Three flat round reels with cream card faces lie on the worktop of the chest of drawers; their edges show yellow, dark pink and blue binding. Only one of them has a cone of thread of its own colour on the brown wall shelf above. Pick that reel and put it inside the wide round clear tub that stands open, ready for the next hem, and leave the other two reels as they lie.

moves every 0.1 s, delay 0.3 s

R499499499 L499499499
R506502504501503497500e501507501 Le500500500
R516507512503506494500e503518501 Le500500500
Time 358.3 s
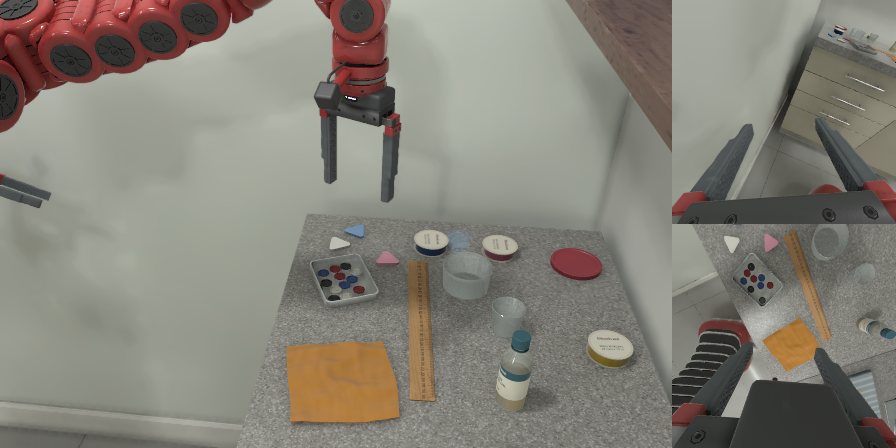C533 R509613442500600500583500444080e461551449 L348677543590544505522466409080e279646490

R528514523504510489500e504533500 Le500500500
R537520533506512485500e504543502 L500499500
R540524543507512483500e501547503
R538527549509511483500e498544505
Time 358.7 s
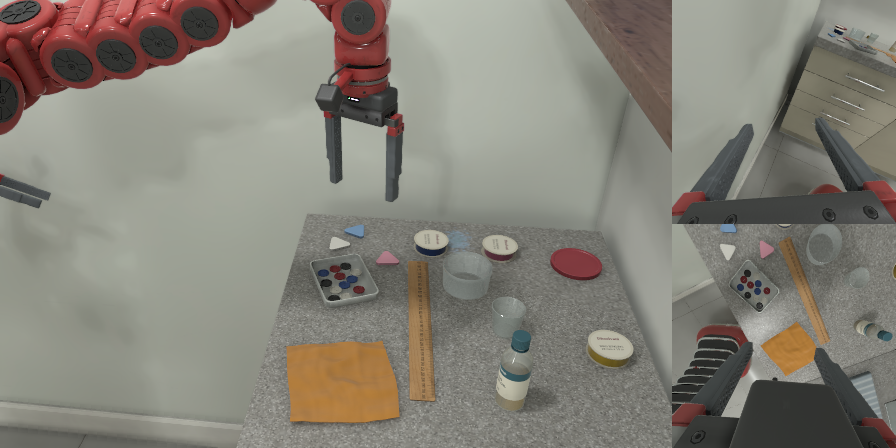C533 R512614444504600501581498441080e462552449 L348677543589544506523466409080e278645490

R533532553510509484500e495541509
R528536555511508485500e491540511
R522540555512508487500e492545508
R518543554513508489500e495550504
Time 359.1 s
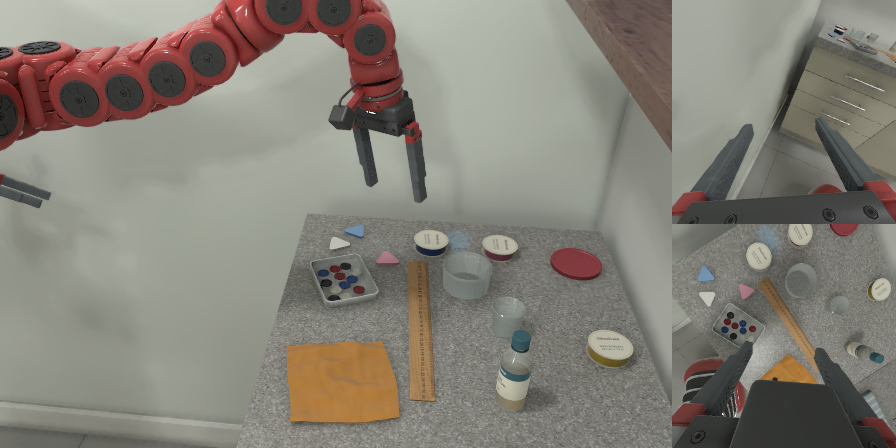C533 R526624460523597508570489429080e463569451 L348677543589544506522466409080e278645490

R515547551513508490500e497557498
R514549549514508490500e499560495
R514551547515509490500e498562494
R514551544516509490500
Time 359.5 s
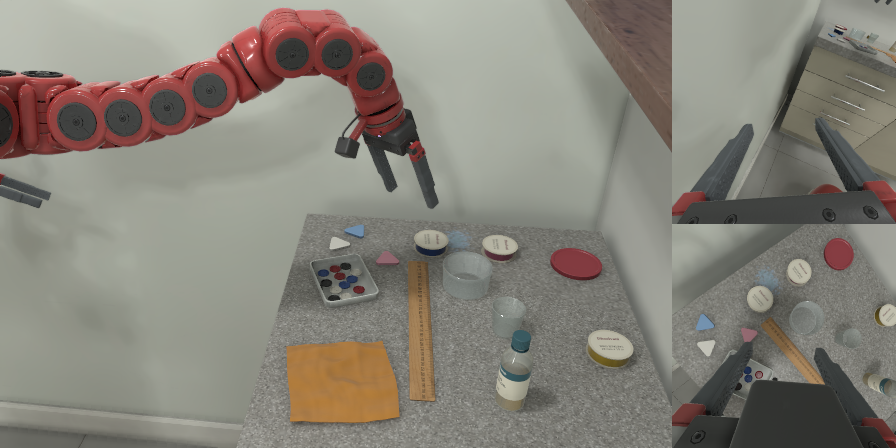C533 R532636475535592515563489423080e461580453 L348677543589544505522466409080e279645490

R513546538515509491500
R511536530513507491500
R508522520509505493500
R505510511
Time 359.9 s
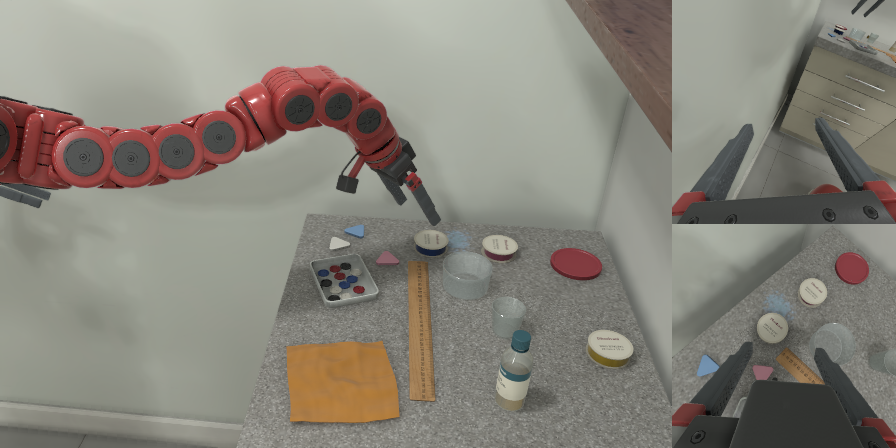C533 R537652490546585525554495416080e461598452 L348677543589544506523466409080e278645490

hold
R501500501
R500499499500500499500
hold
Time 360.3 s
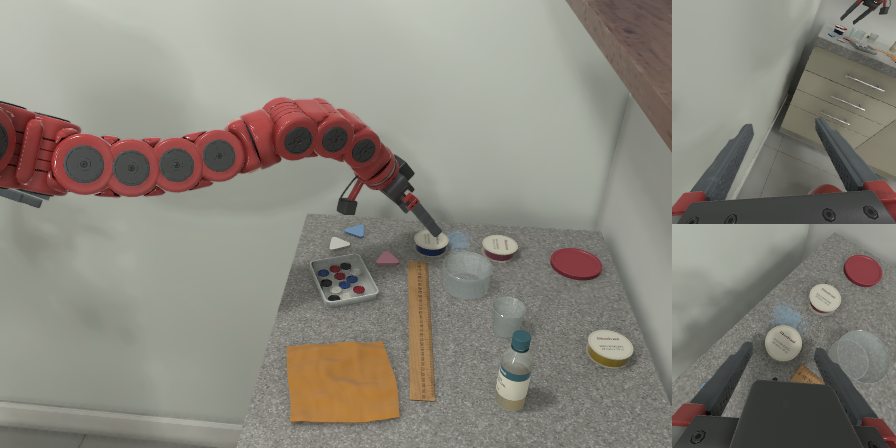C533 R540660497553579530549500413080e459607455 L348677543589544505522466409080e279645490

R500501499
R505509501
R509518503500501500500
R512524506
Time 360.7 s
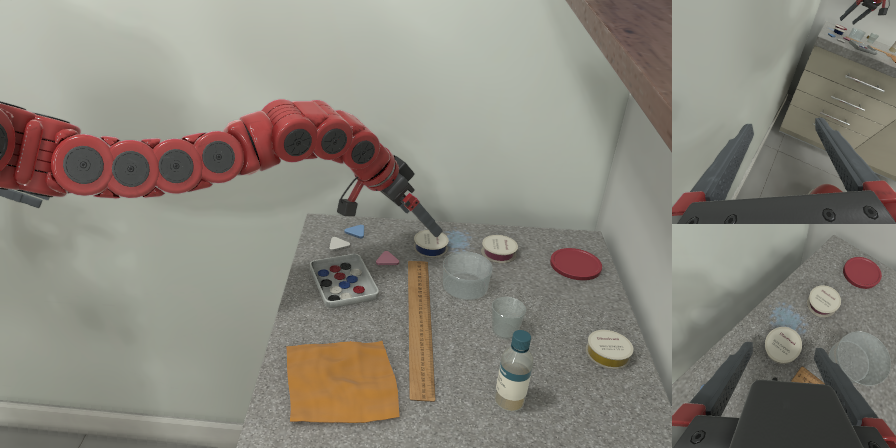C533 R540660497554579530549500413080e458607455 L348677543590544506522466409080e279645490

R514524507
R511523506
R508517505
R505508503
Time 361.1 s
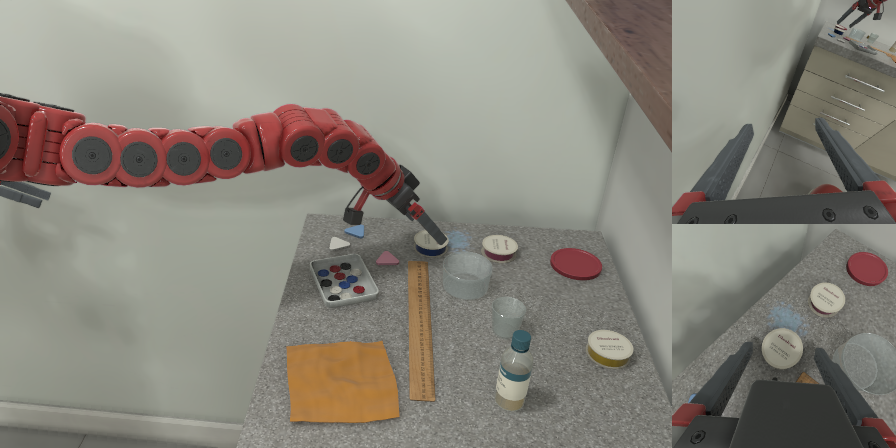C533 R543667498553579529548500412080e460606458 L348677543589544506522466409080e279645490

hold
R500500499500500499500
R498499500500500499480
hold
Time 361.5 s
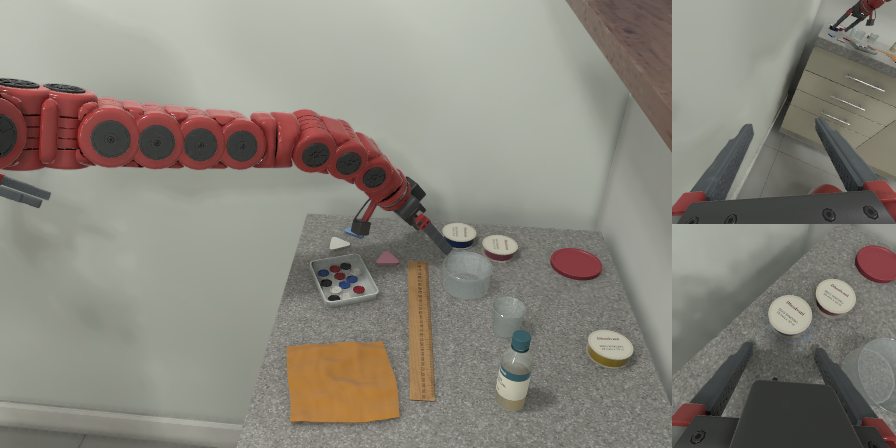C533 R547672500554579529548500412080e465603462 L348677543589544506523466409080e278645490

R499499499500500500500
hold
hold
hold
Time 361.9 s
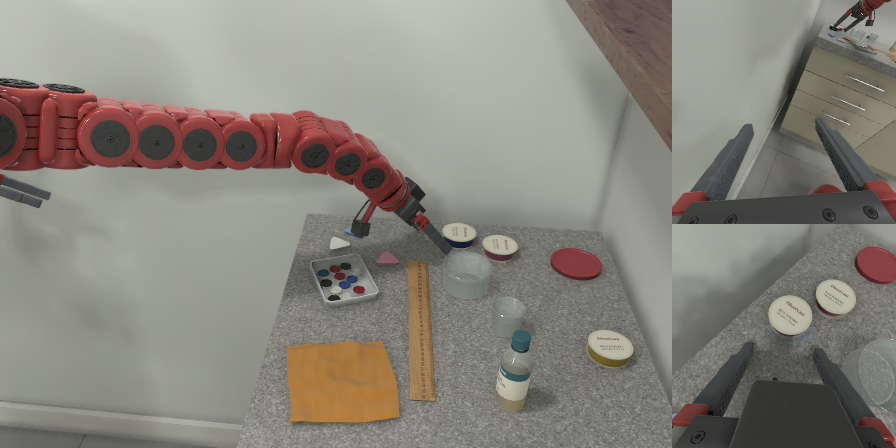C533 R546672500555578529548499412070e464604463 L348677543590544505522466409080e278645490

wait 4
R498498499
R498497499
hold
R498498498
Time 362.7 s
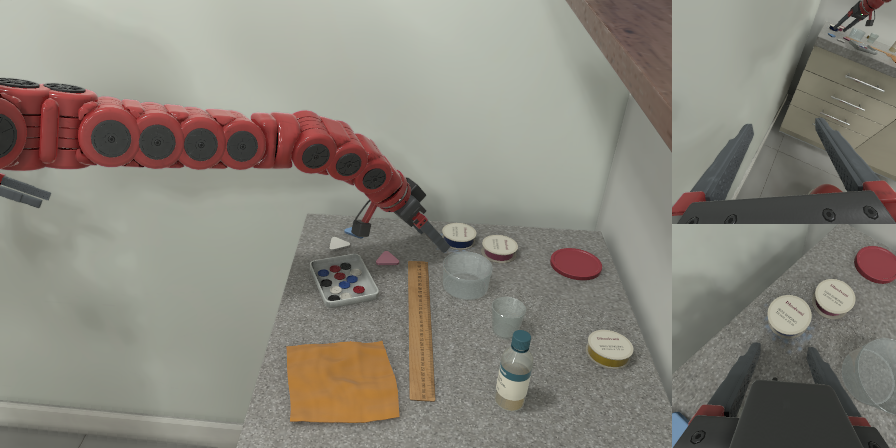C533 R547672500554579529548499412060e465604462 L348677543590544505522466409080e279645490

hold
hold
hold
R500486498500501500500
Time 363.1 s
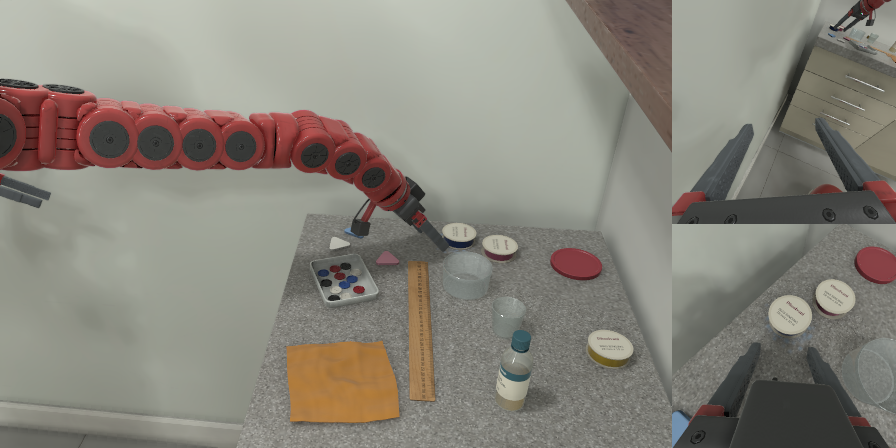C533 R546672500554579529548499412060e464604462 L348677543590544506522466409080e278645490

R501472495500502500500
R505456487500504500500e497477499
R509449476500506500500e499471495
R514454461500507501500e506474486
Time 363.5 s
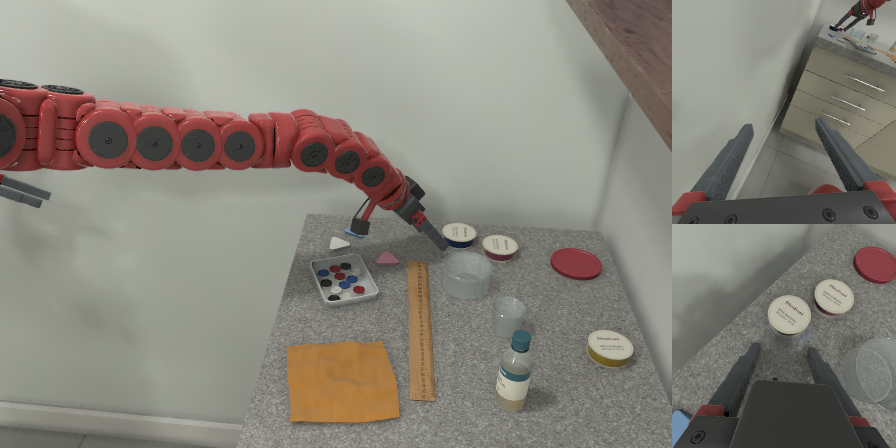C533 R546670500554579529548500412060e464604462 L348677543589544506522466409080e278645490

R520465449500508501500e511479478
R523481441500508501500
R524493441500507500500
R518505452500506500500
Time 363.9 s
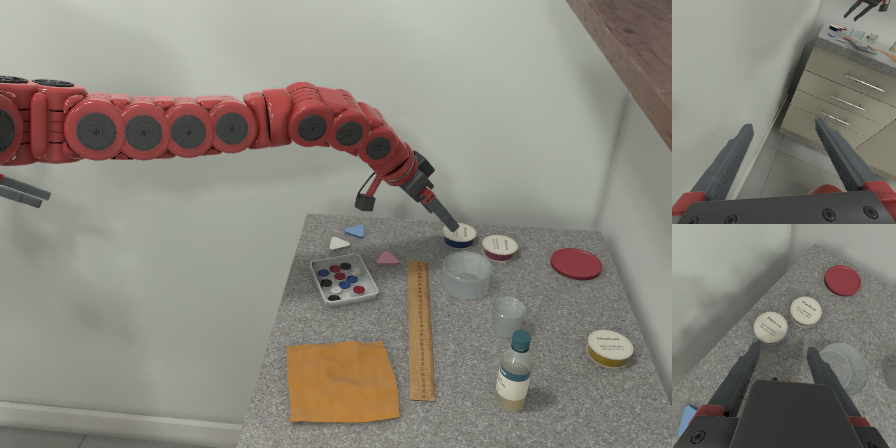C533 R550655489556579525541500409060e464595458 L348677543590544505522466409080e279645490

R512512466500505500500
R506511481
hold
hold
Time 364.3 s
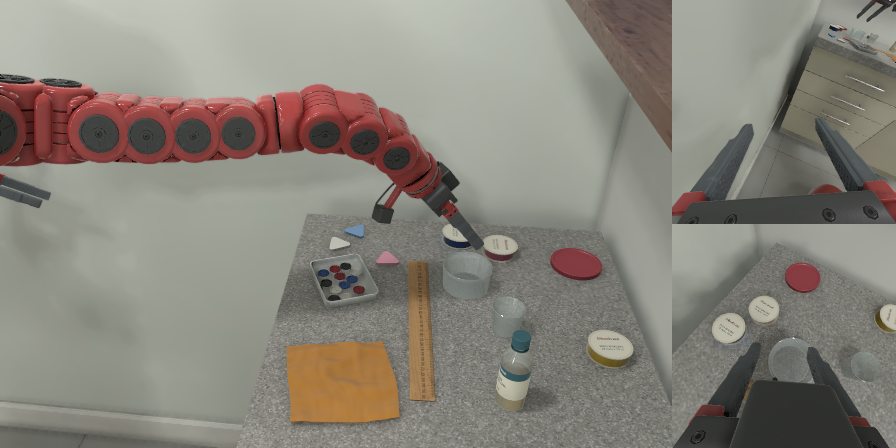C533 R557654474557579521535500406060e468594451 L348677543589544506522466409080e278645490

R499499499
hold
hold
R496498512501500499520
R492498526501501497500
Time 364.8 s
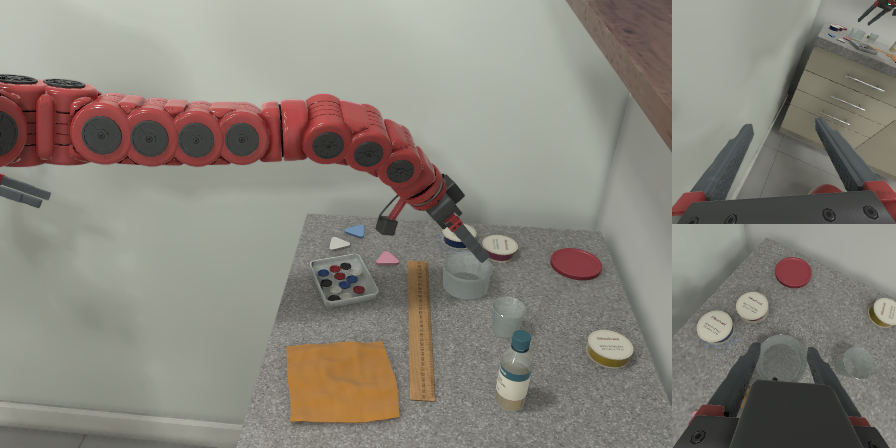C533 R558656471558579520533500406060e470595449 L348677543589544506522466409080e278645490

R487501544501502496500
R485504555501503494500
R487507562502504493500
R489512561502503493500
R493511553502502493500
